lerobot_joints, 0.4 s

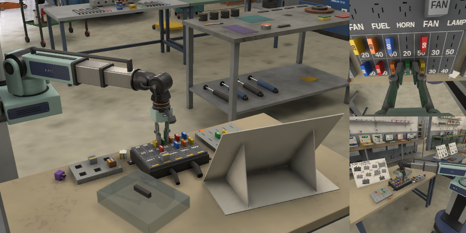R joints 57 91 111 111 0 -91 34, 418 -573 73, 0 0 -100, -100 2 0, 20. Torso joints 601. Base. Camera -210 -1816 812, 44 79 -42, 87 -49 -2
{"j1.pos": 57.3, "j2.pos": 90.7, "j3.pos": 111.0, "j4.pos": 111.0, "j5.pos": -0.1, "j6.pos": -90.9, "j7.pos": 33.9, "grip.pos": 21, "t1.pos": 601.4, "forward.pos": 0.0, "left.pos": 0.0, "turn_left.pos": 0.0}

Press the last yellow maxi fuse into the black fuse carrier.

{"j1.pos": 55.1, "j2.pos": 95.6, "j3.pos": 123.5, "j4.pos": 123.5, "j5.pos": -0.1, "j6.pos": -95.7, "j7.pos": 36.0, "grip.pos": 21, "t1.pos": 601.3, "forward.pos": 0.1, "left.pos": 0.0, "turn_left.pos": 0.0}
